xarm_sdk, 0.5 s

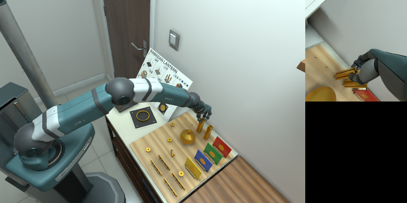R 567 555 124, 15 -9 -99, 50 87 0, 17, tips 15 30 124, 24 63 125, 6 62 125. Base. Camera 562 -142 943, -27 62 -73, 90 43 3
arm.set_servo_cartesian([567.4, 554.7, 124.1, -179.9, 9.9, 150.0])
arm.set_gripper_position(152)
arm.move_thumb(15.5, 30.4, 123.9)
arm.move_index(23.7, 62.8, 125.4)
arm.move_middle(5.9, 62.4, 125.0)
base.move(0.0, 0.0, 0.0)

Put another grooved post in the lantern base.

arm.set_servo_cartesian([563.6, 552.6, 165.5, -179.9, 9.9, 150.0])
arm.set_gripper_position(18)
arm.move_thumb(16.3, 44.6, 119.7)
arm.move_index(22.7, 54.8, 123.3)
arm.move_middle(5.6, 56.2, 122.8)
base.move(0.2, 0.0, 0.0)
